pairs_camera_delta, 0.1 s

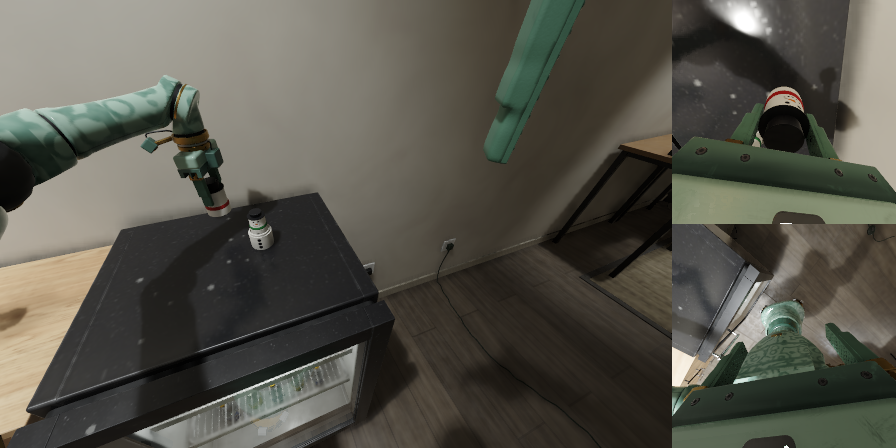R 154 -39 122, 0 78 62, 95 19 -24, 110. L -307 -75 591, 1 78 63, -1 -63 78, 56. Base. Camera 1315, 0 -78 -62

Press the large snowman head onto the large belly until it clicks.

R: position x=+0 y=+0 z=+0 | L: position x=+25 y=-4 z=-16 rotation rx=-0.5 ry=-19.7 rz=-15.9 grip=-11 | base forward=+0 left=+0 turn_left=+0.0
